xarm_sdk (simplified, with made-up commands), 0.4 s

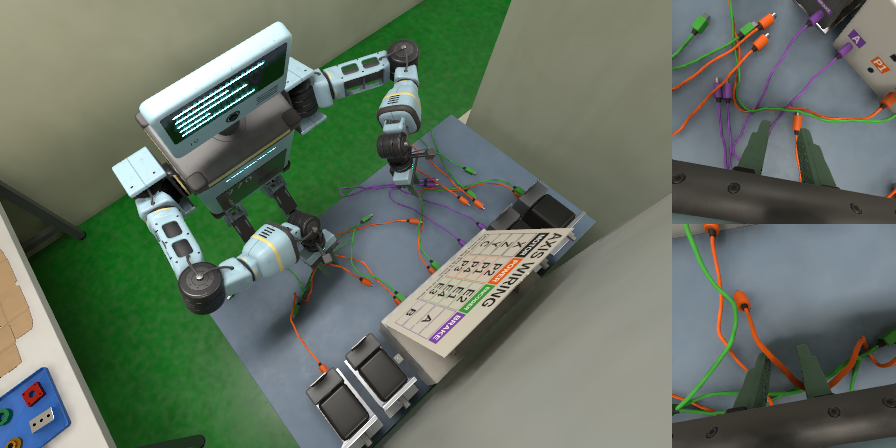R 449 13 96, 39 4 -92, 11 -99 0, 31. L 448 378 171, 34 24 -91, 58 -82 0, 31. Base. Camera 800 -163 1198, -37 23 -90, 64 76 -7
right.set_servo_cartesian([449.4, 13.3, 95.9, 179.8, -22.8, 6.5])
right.set_gripper_position(242)
left.set_servo_cartesian([448.3, 378.3, 171.2, -179.8, -24.9, 35.2])
left.set_gripper_position(241)
base.move(0.0, 0.0, 0.0)

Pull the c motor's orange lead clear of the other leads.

right.set_servo_cartesian([475.5, 16.2, 92.4, 179.8, -27.8, 5.6])
left.set_servo_cartesian([448.3, 378.5, 171.7, -179.9, -24.9, 35.2])
base.move(0.1, 0.0, 0.0)
